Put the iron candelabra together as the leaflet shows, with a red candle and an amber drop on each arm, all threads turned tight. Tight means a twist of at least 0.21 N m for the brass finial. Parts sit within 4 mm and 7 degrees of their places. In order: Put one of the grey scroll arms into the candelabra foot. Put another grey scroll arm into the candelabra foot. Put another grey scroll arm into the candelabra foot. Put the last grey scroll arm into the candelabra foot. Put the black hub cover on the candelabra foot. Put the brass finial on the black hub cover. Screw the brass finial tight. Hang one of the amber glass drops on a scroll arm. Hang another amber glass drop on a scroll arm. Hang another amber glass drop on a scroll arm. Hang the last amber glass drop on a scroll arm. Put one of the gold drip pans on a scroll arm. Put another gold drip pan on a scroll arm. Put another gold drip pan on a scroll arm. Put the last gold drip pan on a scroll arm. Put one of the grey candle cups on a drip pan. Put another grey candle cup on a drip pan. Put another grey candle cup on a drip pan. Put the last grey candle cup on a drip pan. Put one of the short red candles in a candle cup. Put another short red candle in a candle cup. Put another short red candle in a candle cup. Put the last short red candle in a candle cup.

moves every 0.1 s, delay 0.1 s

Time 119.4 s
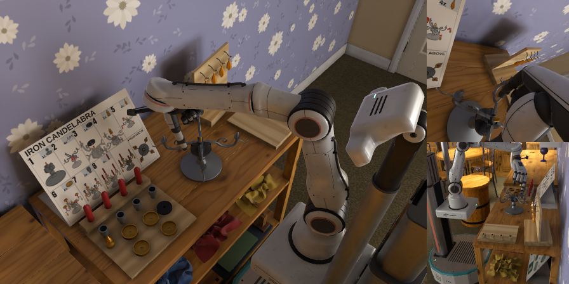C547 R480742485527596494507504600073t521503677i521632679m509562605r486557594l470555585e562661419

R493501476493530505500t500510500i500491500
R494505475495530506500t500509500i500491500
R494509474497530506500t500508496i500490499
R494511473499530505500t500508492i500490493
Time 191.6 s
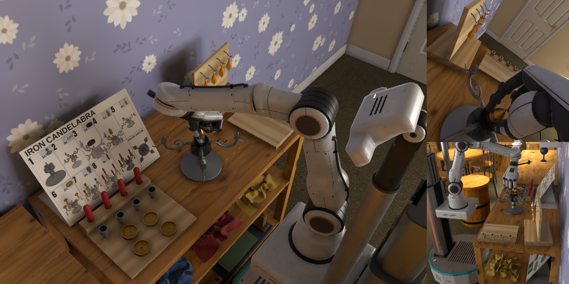C547 R493750490503600500570498571000t504552676i539580678m509563599r486558588l470558579e563660421

Ri497495498
Rt507505499
Rt507505499
Rt507505499i497495498
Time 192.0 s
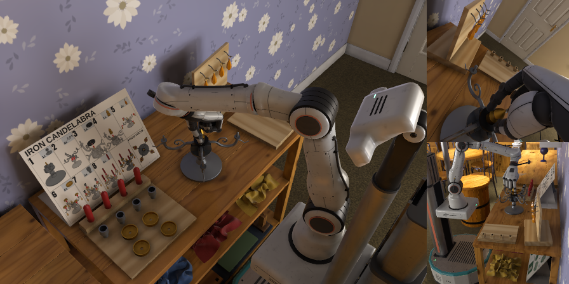C547 R493750490503600500570498571000t505551677i537581678m509563599r486558588l470558579e563660421

hold
Ri497495498
Rt507506499
Rt505507499
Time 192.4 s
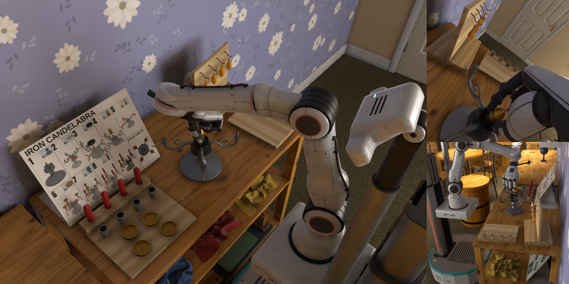C547 R493750490503600500570498571001t506550677i536582678m509563599r486558588l470558579e563660421

Rt501502500i501499499
Rt497498500i503503500
Rt498496500i503504500
Rt503494500i498506500
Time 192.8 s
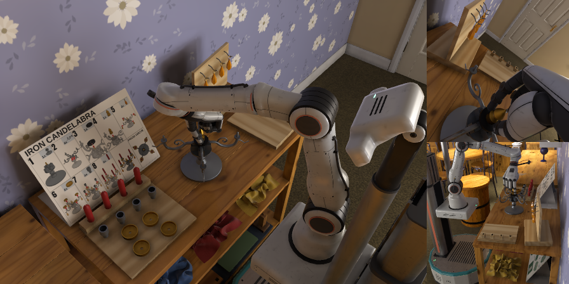C547 R493750490503600500570498571002t505549677i537583678m509563599r486558588l470558579e563660421

Rt510493500i491507500
Rt514494500i486506500
Rt501500500i499500500
Rt499501500i501500500m500500502r500500501
